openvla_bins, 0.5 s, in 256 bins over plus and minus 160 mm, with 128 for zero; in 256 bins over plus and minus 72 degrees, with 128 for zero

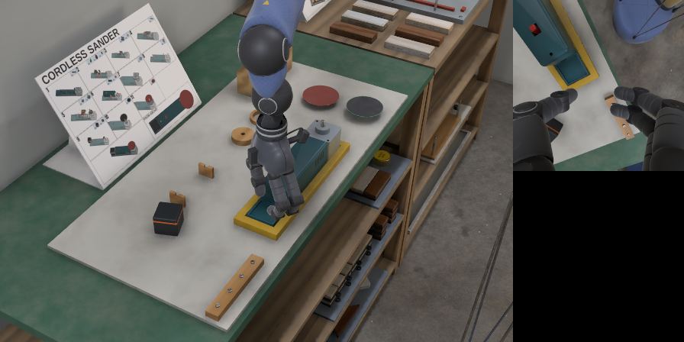R 30 64 1551, 1 77 63, 48 55 -68, 57, tips 0 -48 175, 15 33 162, -15 30 161. Base. Camera 1158, 0 -77 -63

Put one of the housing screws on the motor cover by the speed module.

107 203 126 128 135 133 39 128 139 119 128 119 127 128 119 127 128 128 128
